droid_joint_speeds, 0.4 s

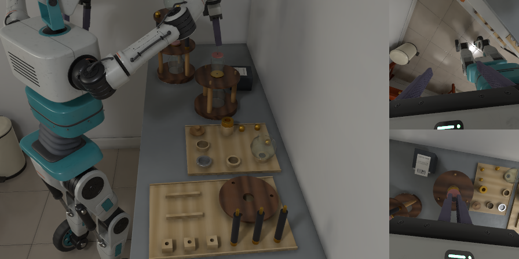R joints 116 20 -108 47 -76 97 -111, 626 -249 331, 12 -12 -99, -70 -71 0, 13. L joints 128 58 -97 116 -46 111 -115, 284 250 345, -26 0 -97, 0 -100 0, 128. Torso joints 397. Base. Camera -473 -1096 984, 58 52 -63, 67 -75 0

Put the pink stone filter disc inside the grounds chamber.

[-0.03, 0.05, -0.01, 0.11, -0.03, -0.07, 0.05, 0.94, 0.00, 0.00, 0.00, 0.00, 0.00, 0.00, 0.00, 0.00, 0.000, 0.000, 0.000, 0.000]
